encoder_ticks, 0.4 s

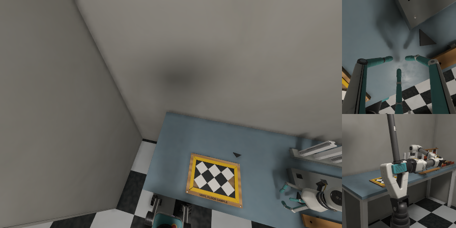R joints 113 101 -81 95 -91 104 -35, 413 -594 49, 4 -1 -100, -87 -49 -3, 42, tips 0 -28 199, 24 14 200, -23 13 199. Torso joints 161. Base. Camera 276 6 861, 54 13 -83, 23 -97 -1
3328,3196,1126,3133,1018,3229,1648,42,0,-28,199,24,14,200,-23,13,199,161,0,0,2048

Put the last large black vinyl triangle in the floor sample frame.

3286,3147,1148,2905,976,3225,1226,42,0,-28,199,24,13,199,-23,13,199,161,0,0,2048
